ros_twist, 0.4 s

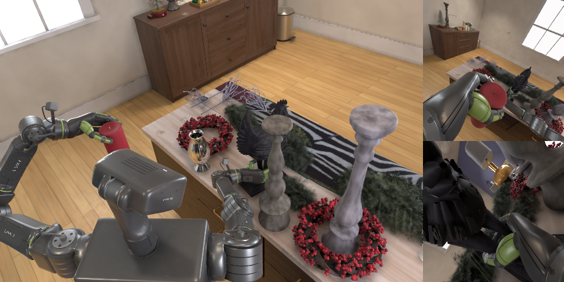R 651 -303 102, 80 -61 1, -61 -80 -2, 37, tips 15 11 123, 21 74 124, 5 52 124, -12 59 120, -28 78 108. L 400 193 481, -4 -82 -57, -100 5 0, 63, tips 16 -15 125, 21 -92 125, 4 -94 126, -13 -94 121, -27 -88 109. Camera -369 -259 1110, 75 13 -65, 9 -99 -10

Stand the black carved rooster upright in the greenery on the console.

right_twist: {linear: {x: 0.007, y: -0.005, z: 0.002}, angular: {x: 0.02, y: 0.03, z: 0.07}}
right_gripper: {position: 0.022}
right_thumb: {thumb_x: 0.000, thumb_y: 0.000, thumb_z: 0.000}
right_index: {index_x: 0.000, index_y: 0.000, index_z: 0.000}
right_middle: {middle_x: 0.000, middle_y: 0.003, middle_z: 0.003}
right_ring: {ring_x: 0.000, ring_y: 0.000, ring_z: 0.000}
right_little: {little_x: 0.000, little_y: 0.000, little_z: 0.000}
left_twist: {linear: {x: -0.002, y: 0.004, z: 0.000}, angular: {x: 0.00, y: 0.00, z: 0.00}}
left_gripper: {position: 0.048}
left_thumb: {thumb_x: 0.000, thumb_y: 0.000, thumb_z: 0.000}
left_index: {index_x: 0.000, index_y: 0.000, index_z: 0.000}
left_middle: {middle_x: 0.000, middle_y: 0.000, middle_z: 0.000}
left_ring: {ring_x: 0.000, ring_y: 0.000, ring_z: 0.000}
left_little: {little_x: 0.000, little_y: 0.000, little_z: 0.000}
